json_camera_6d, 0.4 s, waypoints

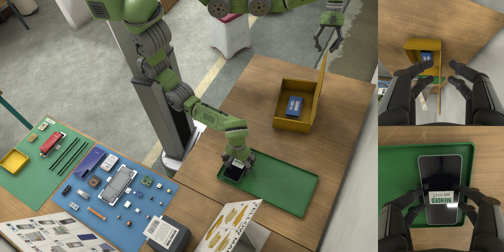R 207 155 1223, 17 57 80, -83 -36 43, 69, tips 18 -42 147, 18 43 146, -18 43 146, -18 -42 146. L 580 -331 1243, -1 90 44, 93 17 -32, 29, tips 19 23 147, 18 -23 147, -18 -22 147, -18 23 147. Base. Camera 1128, -17 -57 -80
{"right": {"position": [0.207, 0.155, 1.223], "rotation": [-0.530, 0.740, -0.414, -0.831, -0.358, 0.426], "gripper": 0.069, "thumb": [0.018, -0.042, 0.147], "index": [0.018, 0.043, 0.146], "middle": [-0.018, 0.043, 0.146], "ring": [-0.018, -0.042, 0.146]}, "left": {"position": [0.580, -0.331, 1.243], "rotation": [0.361, -0.409, 0.838, 0.933, 0.168, -0.319], "gripper": 0.029, "thumb": [0.019, 0.023, 0.147], "index": [0.018, -0.023, 0.147], "middle": [-0.018, -0.022, 0.147], "ring": [-0.018, 0.023, 0.147]}, "base": [0.000, 0.000, 0.000]}

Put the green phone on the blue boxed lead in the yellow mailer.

{"right": {"position": [0.237, 0.104, 1.173], "rotation": [-0.496, 0.756, -0.428, -0.851, -0.324, 0.413], "gripper": 0.054, "thumb": [0.018, -0.028, 0.145], "index": [0.018, 0.022, 0.144], "middle": [-0.018, 0.022, 0.144], "ring": [-0.018, -0.023, 0.144]}, "left": {"position": [0.580, -0.330, 1.243], "rotation": [0.359, -0.409, 0.839, 0.933, 0.168, -0.317], "gripper": 0.029, "thumb": [0.019, 0.023, 0.147], "index": [0.018, -0.023, 0.147], "middle": [-0.018, -0.023, 0.147], "ring": [-0.018, 0.023, 0.147]}, "base": [0.000, 0.000, 0.000]}
